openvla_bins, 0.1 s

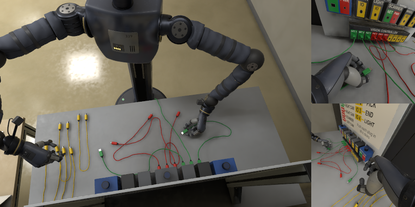R -392 186 803, 32 5 95, 72 63 -28, 14, tips 17 26 106, 18 68 107, 6 43 74, -10 40 66, -22 40 59. L 179 157 1131, -72 44 55, -23 -89 40, 13, tips 17 -27 124, 16 -67 125, 6 -44 74, -9 -40 66, -22 -39 59. Base. Camera 1108, 1 -41 -91

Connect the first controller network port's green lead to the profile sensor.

128 128 128 128 128 128 39 128 128 128 128 128 128 128 128 128 128 128 128 128 128 128 128 128 128 128 128 128 1 128 123 126 129 133 126 128 128 127 128 128 127 129 127 126 128 128 128
